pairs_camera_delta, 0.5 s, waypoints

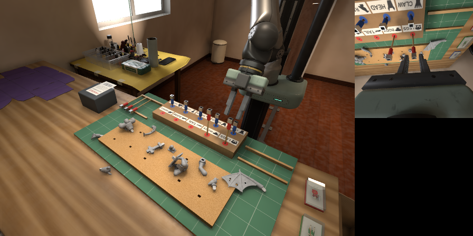R 168 -14 559, -30 93 22, 79 37 -48, 26. Base. Camera 491, 0 -79 -61

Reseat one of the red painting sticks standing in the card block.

position x=-7 y=+18 z=+3 rotation rx=+0.0 ry=+0.0 rz=+0.1 | base forward=+0 left=+0 turn_left=+0.0
